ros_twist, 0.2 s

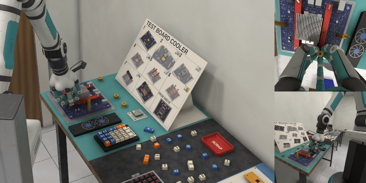R 507 -134 53, 15 -13 -98, -97 19 -18, 18, tips 0 -19 147, 17 -6 147, 11 13 147, -9 13 146, -16 -5 147. Base. Camera -953 -409 1085, 83 1 -56, 3 -100 4

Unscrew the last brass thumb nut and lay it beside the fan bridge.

twist: {linear: {x: 0.002, y: 0.000, z: 0.015}, angular: {x: 0.11, y: -0.10, z: -0.75}}
gripper: {position: 0.018}
thumb: {thumb_x: 0.000, thumb_y: -0.005, thumb_z: 0.002}
index: {index_x: 0.000, index_y: 0.000, index_z: 0.000}
middle: {middle_x: 0.002, middle_y: 0.007, middle_z: 0.000}
ring: {ring_x: -0.005, ring_y: 0.007, ring_z: 0.001}
little: {little_x: -0.005, little_y: 0.001, little_z: 0.000}
cmd_vel: {linear: {x: 0.000, y: 0.000}, angular: {z: 0.00}}
